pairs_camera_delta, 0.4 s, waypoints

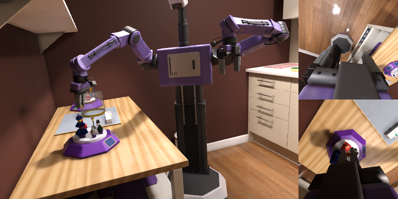R -353 28 1082, -11 94 32, 34 -27 90, 15. L 395 -144 1040, 10 96 24, -86 21 -46, 94. Base. Camera 459, -10 -96 -24

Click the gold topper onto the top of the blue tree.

R: position x=+8 y=+5 z=-79 rotation rx=-0.8 ry=-5.7 rz=-1.5 grip=-15 | L: position x=+0 y=+0 z=+0 | base forward=+0 left=+0 turn_left=+0.0
